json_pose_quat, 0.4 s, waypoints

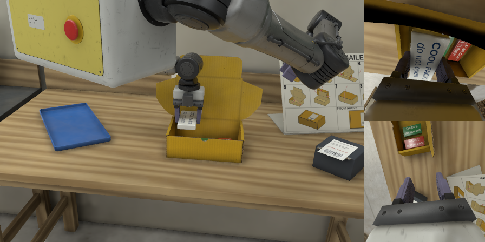R 629 -171 266, -26 43 -87, 86 52 0, 50. L 426 64 114, 0 0 -100, 52 -86 0, 58. Base. Camera -498 -601 608, 73 55 -41, 61 -79 2
{"right": {"position": [0.629, -0.171, 0.266], "rotation": [0.226, -0.475, -0.841, -0.126], "gripper": 0.050}, "left": {"position": [0.426, 0.064, 0.114], "rotation": [0.000, 0.963, 0.269, -0.003], "gripper": 0.058}, "base": [0.000, 0.000, 0.000]}

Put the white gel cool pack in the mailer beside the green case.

{"left": {"position": [0.430, 0.067, 0.047], "gripper": 0.053}}
